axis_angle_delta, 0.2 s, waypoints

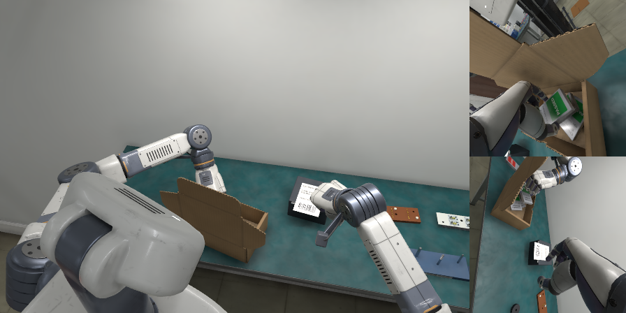R 568 -152 211, 34 -16 -93, 42 91 0, 21, tips 15 22 124, 15 72 125, 6 43 74, -10 40 66, -22 39 60. L 533 169 95, 12 -19 -98, 83 55 -1, 32, tips 16 -16 124, 15 -80 125, 6 -45 63, -10 -43 56, -22 -41 51. Camera -83 -240 1028, 63 34 -70, 45 -89 -3

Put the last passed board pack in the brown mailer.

right position: 0.0 0.0 0.0; gripper: 2.1; thumb: 0.0 0.0 0.0; index: 0.1 0.0 0.0; middle: 0.0 0.0 0.0; ring: 0.0 0.0 0.1; little: 0.0 0.0 0.0
left position: 0.1 -0.1 -3.0; rotation: -0.07 -0.99 0.11 0.1; gripper: 1.7; thumb: 0.1 -2.1 -0.4; index: 0.1 2.1 -0.4; middle: 0.0 0.0 0.0; ring: 0.0 0.1 0.0; little: 0.1 0.0 0.0
